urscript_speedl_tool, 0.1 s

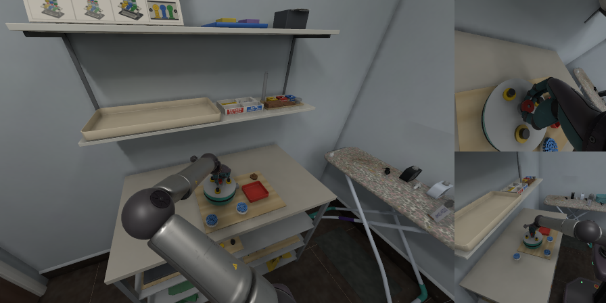R -39 626 632, -2 100 -1, 46 1 89, 20, tips 16 29 124, 24 64 125, 6 64 125, -10 43 56, -22 42 51. Base. Camera 740, 0 57 82, 100 0 0

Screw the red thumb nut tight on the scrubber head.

speedl(in_tool([0.010, 0.006, -0.003, -0.01, 0.03, 2.24]), a=5)
rq_move(240)
set_thumb([0.000, 0.000, 0.000])
set_index([0.000, 0.000, 0.000])
set_middle([0.000, 0.000, 0.000])
set_ring([0.000, 0.000, 0.000])
set_little([0.000, 0.000, 0.000])
set_base([0.000, 0.000, 0.00])
